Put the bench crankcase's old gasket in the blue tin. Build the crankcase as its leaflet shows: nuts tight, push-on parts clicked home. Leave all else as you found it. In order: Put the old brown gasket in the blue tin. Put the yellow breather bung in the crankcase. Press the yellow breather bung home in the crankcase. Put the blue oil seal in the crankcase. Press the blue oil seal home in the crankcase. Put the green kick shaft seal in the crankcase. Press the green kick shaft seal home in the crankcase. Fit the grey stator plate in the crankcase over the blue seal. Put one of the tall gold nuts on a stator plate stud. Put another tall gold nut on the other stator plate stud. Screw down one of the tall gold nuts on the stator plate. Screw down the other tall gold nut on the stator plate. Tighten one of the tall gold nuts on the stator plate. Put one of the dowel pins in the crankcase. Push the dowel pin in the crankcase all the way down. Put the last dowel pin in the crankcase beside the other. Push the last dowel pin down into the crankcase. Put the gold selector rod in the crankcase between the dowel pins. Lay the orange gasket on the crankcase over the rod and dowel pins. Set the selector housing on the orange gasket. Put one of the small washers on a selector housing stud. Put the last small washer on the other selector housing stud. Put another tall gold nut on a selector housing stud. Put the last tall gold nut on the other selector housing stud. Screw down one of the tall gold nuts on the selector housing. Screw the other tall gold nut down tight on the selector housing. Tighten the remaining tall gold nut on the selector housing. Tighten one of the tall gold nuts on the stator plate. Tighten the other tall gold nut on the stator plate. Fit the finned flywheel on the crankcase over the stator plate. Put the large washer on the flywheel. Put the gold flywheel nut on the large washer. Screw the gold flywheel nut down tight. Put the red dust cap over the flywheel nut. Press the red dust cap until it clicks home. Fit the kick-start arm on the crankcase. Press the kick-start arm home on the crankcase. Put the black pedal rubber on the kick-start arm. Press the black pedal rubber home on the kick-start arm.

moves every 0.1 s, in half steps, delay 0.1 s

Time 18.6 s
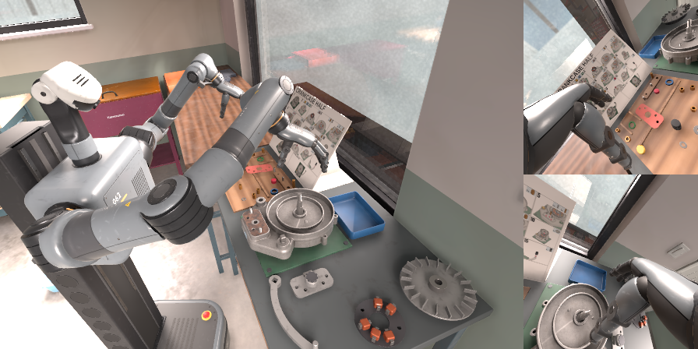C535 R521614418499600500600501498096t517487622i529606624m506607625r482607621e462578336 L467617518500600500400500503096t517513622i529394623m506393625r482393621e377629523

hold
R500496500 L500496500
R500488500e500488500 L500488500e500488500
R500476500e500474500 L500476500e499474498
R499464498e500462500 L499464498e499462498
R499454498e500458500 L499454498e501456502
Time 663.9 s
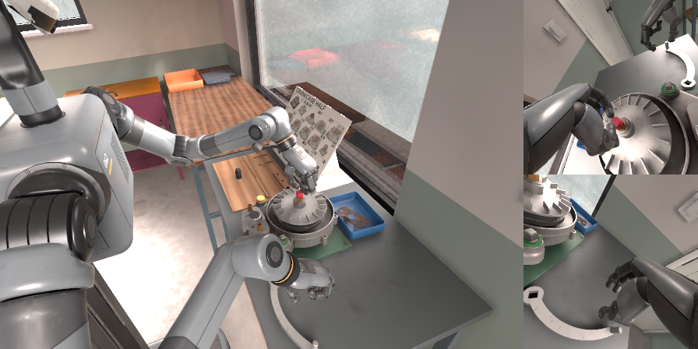C535 R517650342499600499595501532038t516519624i526574625m506574625r487541566e444610258 L522637415499600501422499563001t517468608i525444609m506456575r487460567e424618455

Lt500496500
L498502501t500498499i500502499
L498508501t500500499i500501500
L500512500t500499499i500502499
L500512500t501494497i500505497m500500498r500500498
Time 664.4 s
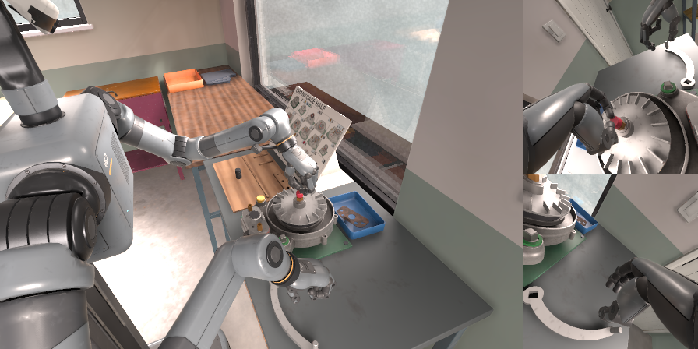C535 R517650342499600499595501532038t516519624i526574625m506574625r487541566e444610258 L521638415500600501422499563000t517465607i525445608m506456575r487460567e423619455

L500514500t500498501i500499501m500500501r500500501
L500518500t500499500i500501500m500500499r500500499
L500522500t500498500i500502500m500500497r500500497
L498528501t501497499i500503499r500500497
L497534502t501498500i500502500m500500497r500500497
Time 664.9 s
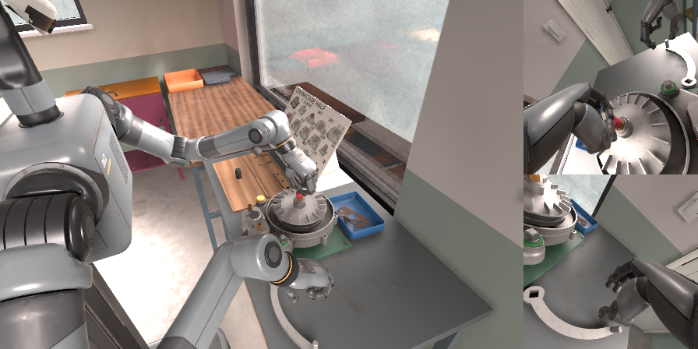C535 R516650341499600499595501532038t516519624i526574625m506574625r487541566e444610258 L521639414501600500422500563000t518460604i524449605m506456572r487460564e423619455

L495538503i500501501m500500497r500500497
L495542503m500500497
L495546503t501496501i500503500m500500497r500500497
L495550503t501495501i500504500m500500497r500500497
L495552503t501494500i499505499m500500497
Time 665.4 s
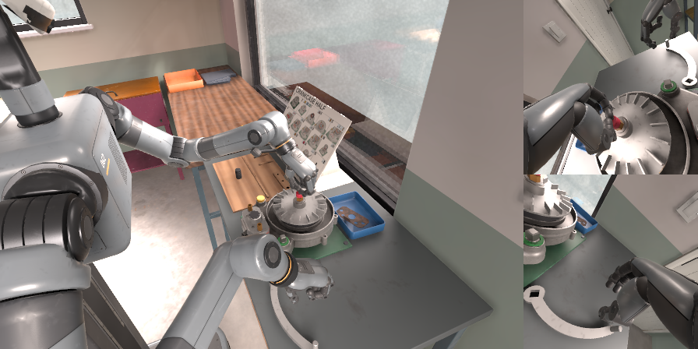C535 R516650341499600499595501532038t516519624i526574625m506574625r487541566e444610258 L521640414502600500422501563000t517460603i524449604m506456567r487460560e423619455

L495550503t501493500i499506499m500500497r500499498
L497548502t502492500m500500497
L497544502i499507499m500499498r500499499
Lt502492499r500499499
L497542502t502492499r500499499
Lr500499499
Lt502493500i500506499r500499499
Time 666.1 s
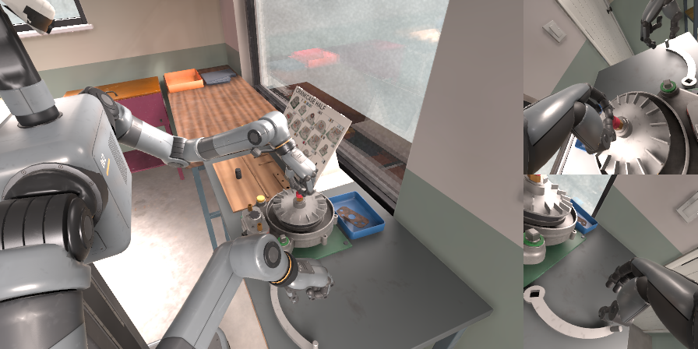C535 R516650341499600499595501532038t516519624i526574625m506574625r487541566e444610258 L521640414501600500422501563000t517460603i524449604m506455563r486457556e423619455

hold
Lt502494500
hold
Li500505499
hold
L497540502
L497534502t502496501i500503501m500501501r500500501
L497522502t501502503i500497503m500501505r500501505
L497506502t500507505i500492505m500503508r500503509
L497488502t500509504i501490504m500501508r500502508
L498476501t500510505i501491504m500500506r500501506
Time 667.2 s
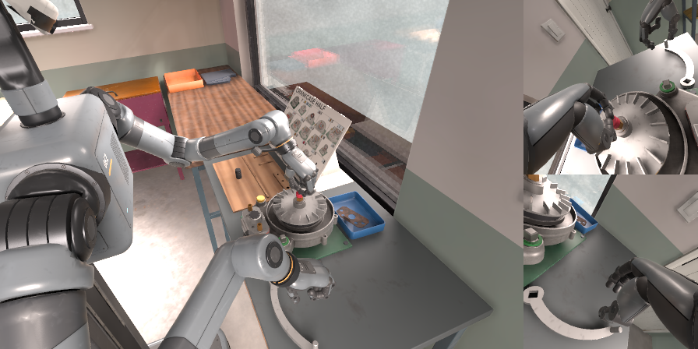C535 R517650342499600499595501532038t516519624i526574625m506574625r487541566e444610258 L521639415499600500422499563000t517464606i525444608m506457571r487460564e423619455

L500472500t500505502i500495502m500499504
L497482499t500501501
hold
L500500500t500499499
Li500500499
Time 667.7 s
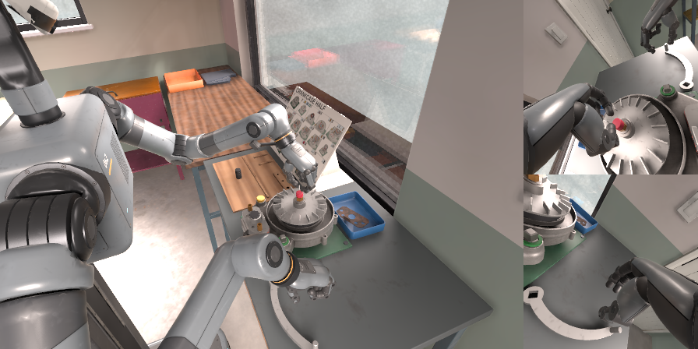C535 R517650342499600499595501532038t516519624i526574625m506574625r487541566e444610258 L521635415499600501422499563004t517468608i525439609m506457575r487460567e424618456

hold
B494500500
B481500500
B470500500
B468500500
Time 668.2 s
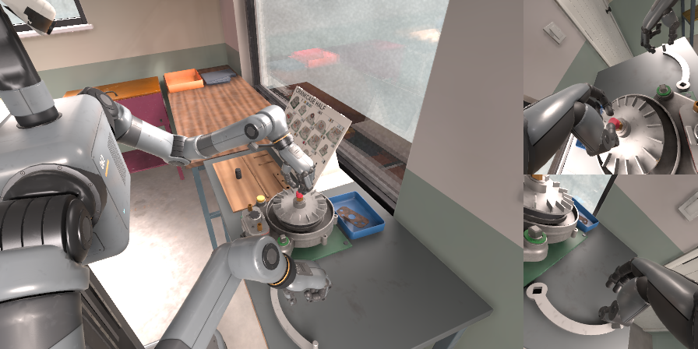C535 R511651339498600499595502532038t516519624i526574625m506574625r487541566e438610256 L515635413499600500422499563004t517468607i525439609m506456575r487460567e417618453

B479500499
hold
hold
hold
hold
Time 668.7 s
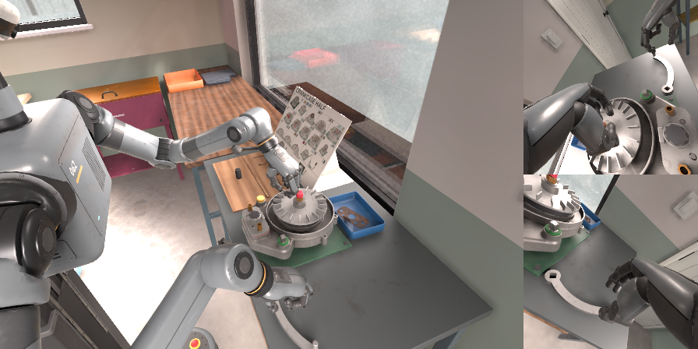C535 R506651337499600499595502532038t516519624i526574625m506574625r487541566e432610254 L510635411499600501422499563004t517468607i525439609m506456575r487460567e412618451

hold
hold
hold
hold
hold
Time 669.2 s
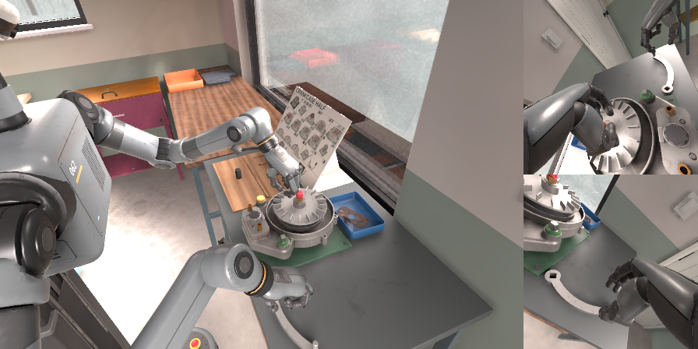C535 R505650337499600499595501532038t516519624i526574625m506574625r487541566e432610254 L509635410500600501422499563004t517468607i525439609m506456575r487460567e412618451

hold
R493508504 L489498509t500506500i501494500
R492522510 L483502522500498500500t500511500i501490500
R492538517 L479508539500496500500
R488550522 L476510552500494500500
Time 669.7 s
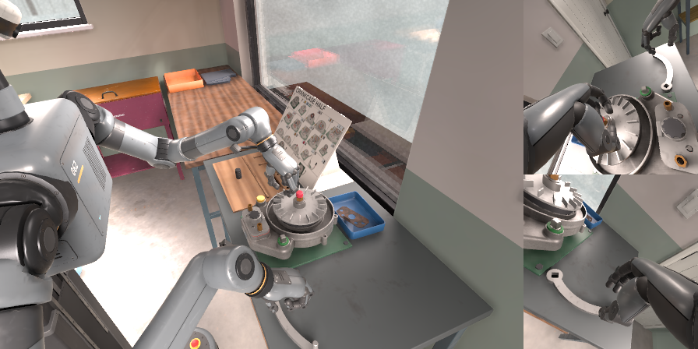C535 R504655339499600499595501532038t516519624i526574625m506574625r487541566e432612255 L506635415500600501421499562017t517477607i526431609m506456575r487460567e409619454

R486552523 L465512566500494500500
R485546521 L458512577500494500500
R489536516499498498500 L452514583500492500500
R492526510 L452514586501492502500
R496516505 L452514586501492502500
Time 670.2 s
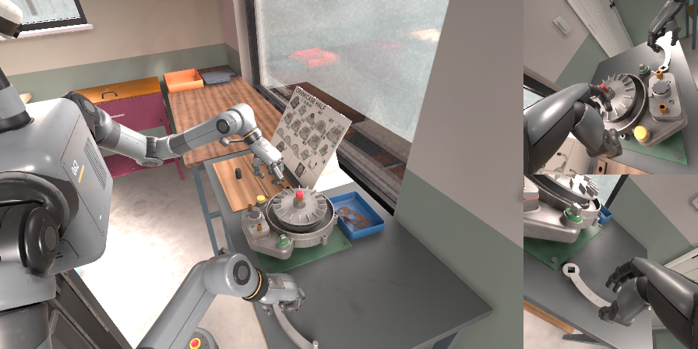C535 R501666344500600498594501533038t516519624i526574625m506574625r487541566e430617260 L495639436500600501417499556019t517479607i526429609m506456575r487460567e393619461

R498510501 L454516585500492500500
R500506500 L455516587500492500500
L453514588501492502500
L452514586501492502500e453494508
L452516586500492500500
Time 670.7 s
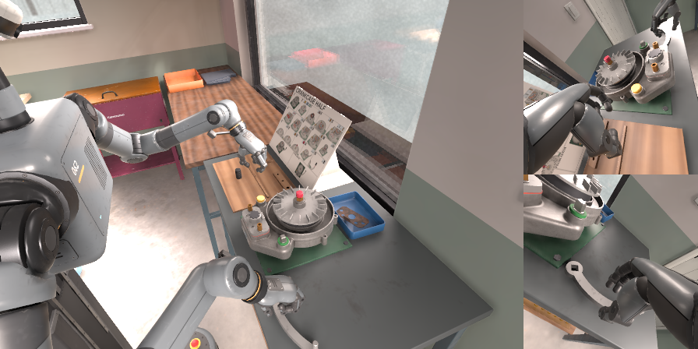C535 R501668344499600499594501533038t516519624i526574625m506574625r487541566e429618260 L482643460499600500413499549019t517479607i526429609m506456575r487460567e377618465

L454516585500492500500
L454514585501492502500
L458512580501494502500
L459512575500494500500
L467514560500494500500
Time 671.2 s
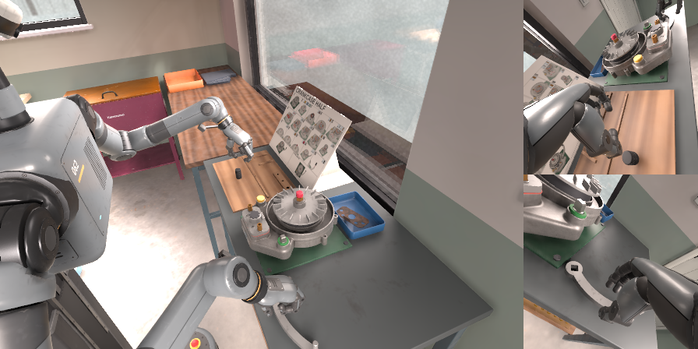C535 R501668344499600499594501533038t516519624i526574625m506574625r487541566e429618260 L469647482499600500410499543019t517479607i526429609m506456575r487460567e367615466

L476514545501496502500
L486516527501498502500
L493518511
L498514504
L498510501
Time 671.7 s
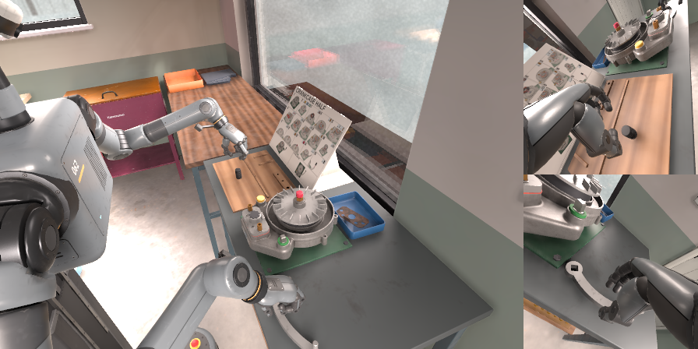C535 R501668344499600498594501533038t516519624i526574625m506574625r487541566e429618260 L465651489499600500409499542020t517479607i526429609m506456575r487460567e365615466

L500506500
hold
hold
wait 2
R499508498501502502500
R496516498
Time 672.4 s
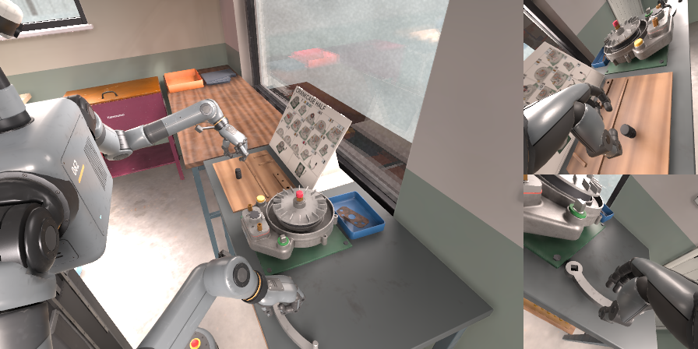C535 R501668344499600499595501533038t516519624i526574625m506574625r487541566e429618260 L465652489499600500409499542020t517479607i526429609m506456575r487460567e365615466

R497518499
R498514501
R500510500
R500508500
R500506500
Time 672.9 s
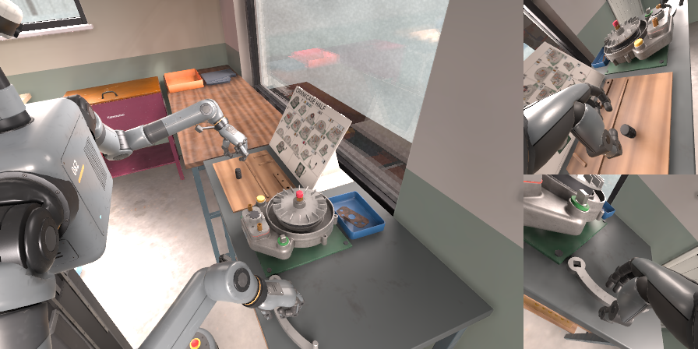C535 R500672344499600499595502532038t516519624i526574625m506574625r487541566e428619261 L465652489499600500409499542020t517479607i526429609m506456575r487460567e365615466

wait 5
Ri500501500
hold
hold
hold
Rt500503500i500497500m500497500
Rt500506500i500495500m500495500
Rm500495500
Rt500505500i500495500m500495500
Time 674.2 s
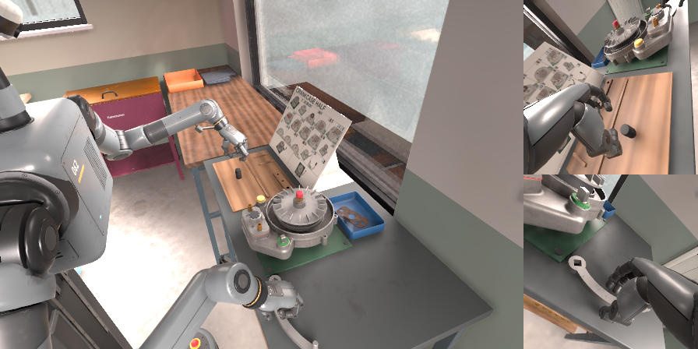C535 R500672344499600499595502532032t516523624i526571625m506571625r487541566e428619261 L465652489499600500409499542020t517479607i526429609m506456575r487460567e365615466

Rt500504500i500495500m500495500
Rt500504500i500495500m500495500
Rt500504500i500495500m500495500
Rt500504500i500495500m500495500
Rt500505500i500495500m500495500
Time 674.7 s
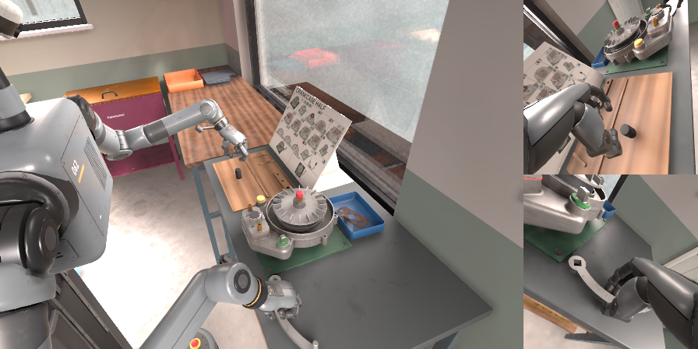C535 R500672344499600499595502532019t516529624i525565625m506564625r487541566e428619261 L465652489499600500409499542020t517479607i526429609m506456575r487460567e365615466

Rt500505500i500495500m500494500
Rt501500500i499495500m500500499
Rt502512496i500495498m500494497r500500499
Rt503524491i499490496m500489495r500500497
Rt504534486i499486494m500485493
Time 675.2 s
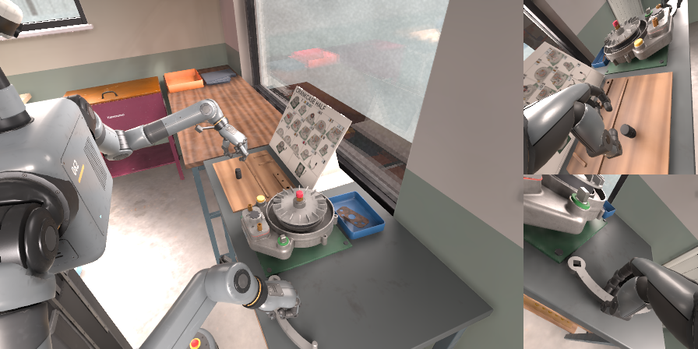C535 R500672344499600499595502532013t517531624i525561625m506561624r487541566e428619261 L465652489499600500409499542020t517479607i526429609m506456575r487460567e365615466

Rt504531486i499485494r500500497
Rt504531487i499484494m500485493r500500497
hold
Rr500500497
hold
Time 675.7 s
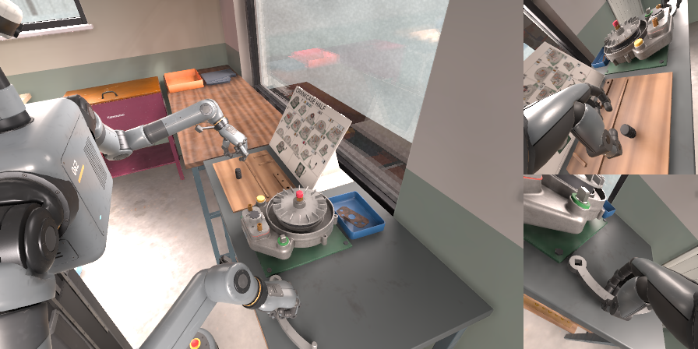C535 R500672344499600499595501532011t517532623i525561625m506560624r487541561e428619261 L465652489499600500409499542020t517479607i526429609m506456575r487460567e365615466

R500498500r500500497
R499486503
R502472503
R507456507500494500500r500501498
R513440513500488500500e536480490
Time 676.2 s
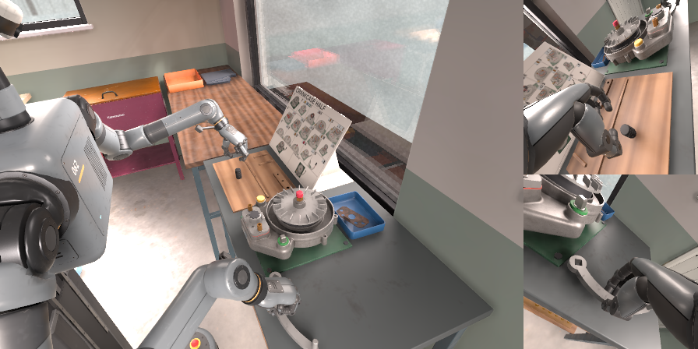C535 R501667345499600499594501534011t517532623i525561625m506560625r487541558e430618260 L465652489499600500409499542020t517479607i526429609m506456575r487460567e365615466

R520428521500478500500
R528420530500470500500
R533420534500468500500
R533428538500466500500
R533448538500464500500
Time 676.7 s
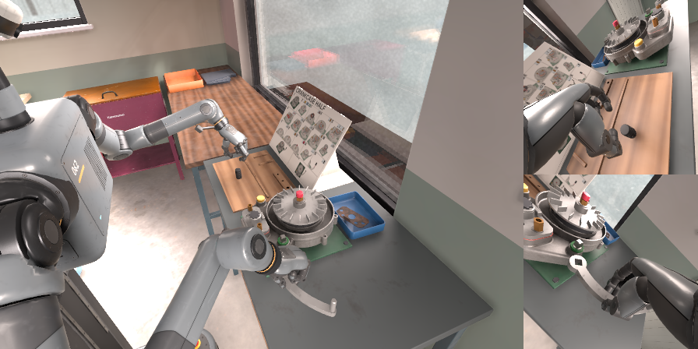C535 R508646353499600499581501558011t517532623i525561625m506560625r487542557e446610260 L466652489499600500409499542020t517479607i526429609m506456575r487460567e365615466

R534468536500466500500
R534480536500466500500
R534488536500464500500
R534492536500464500500
R532494537503466501500
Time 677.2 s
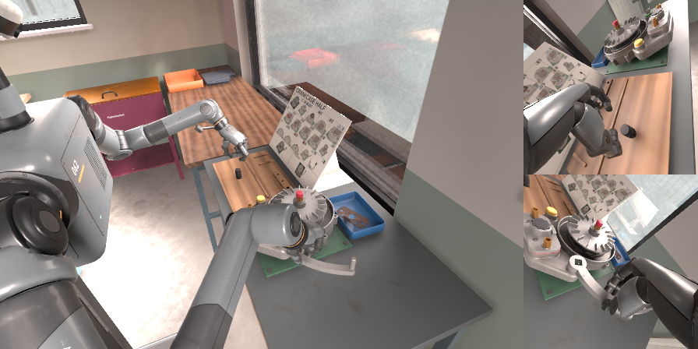C535 R517641363500600498557502582011t517532623i525561625m506560625r487542557e460605266 L466652489499600501409499542020t517479607i526429609m506456575r487460567e365615466

R531492535503468501500
R529492532500470500500
R523494526499474498500
R518498522502480499500
R511508514502486499500
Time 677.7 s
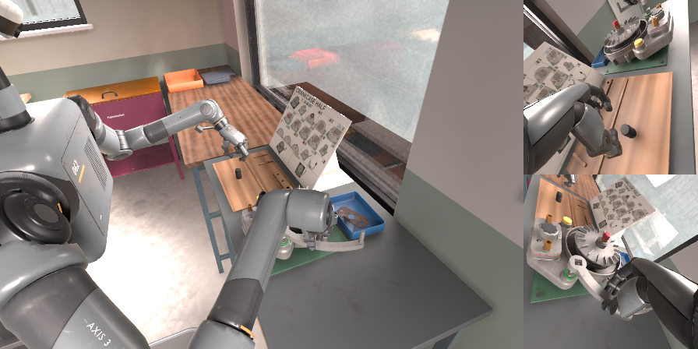C535 R524640372500600498533501594011t517532623i525561625m506560625r487542557e469602275 L466652489499600500409499542020t517479607i526429609m506456575r487460567e365615466

R506514506500492500500
R501514502
R501508502
R500504500
hold
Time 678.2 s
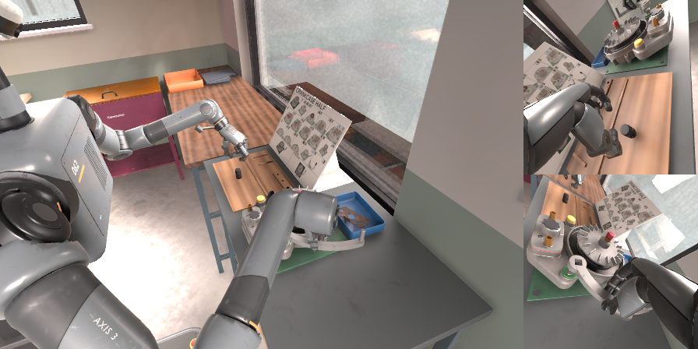C535 R525643373500600498530501595011t517532623i525561625m506560625r487542557e470603276 L465652489499600500409499542020t517479607i526429609m506456575r487460567e365615466

hold
hold
R497500499501500497500
R494502499503500493500
R492504498502502492500
R493506497502502492500
